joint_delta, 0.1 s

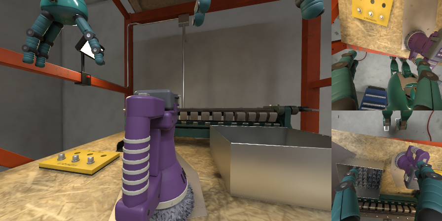R joints 115 57 -53 101 121 -115 -8, 352 -119 1243, 0 0 -100, 0 100 0, 126, tips 0 -75 146, 12 74 147, -12 74 147. L joints 110 66 -60 87 -70 115 -38, 451 228 1219, 0 0 -100, 0 -100 0, 126, tips 0 75 145, 12 -74 147, -12 -74 147. Torso joints 479. Base. Camera 197 1 1105, 100 1 -1, 1 -100 0

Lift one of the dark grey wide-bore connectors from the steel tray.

R501499500500500500501500 L500501500500500501499500 B489475532
